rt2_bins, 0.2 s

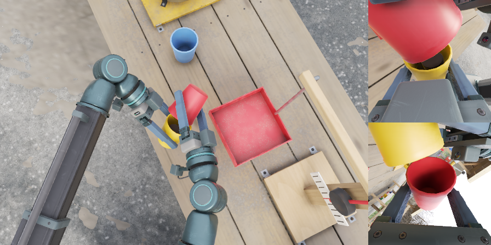R 863 -3 227, 84 49 -22, -16 63 76, 61. L 788 3 144, -28 -77 -57, -87 -5 49, 61. Camera 654 -69 939, 21 8 -97, 34 -94 0

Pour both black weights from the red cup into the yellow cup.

0 128 128 128 128 128 128 83 128 128 128 128 128 128 85
